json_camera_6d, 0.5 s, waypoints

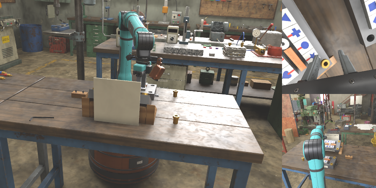R 1 -35 1225, -6 93 37, 41 -31 86, 45. Base. Camera 524, 5 -93 -36
{"arm": {"position": [0.001, -0.035, 1.225], "rotation": [-0.912, -0.200, 0.358, 0.406, -0.313, 0.858], "gripper": 0.045}, "base": [0.000, 0.000, 0.000]}

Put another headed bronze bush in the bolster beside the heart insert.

{"arm": {"position": [0.151, 0.025, 1.097], "rotation": [-0.912, -0.193, 0.361, 0.406, -0.312, 0.859], "gripper": 0.045}, "base": [0.000, 0.000, 0.000]}
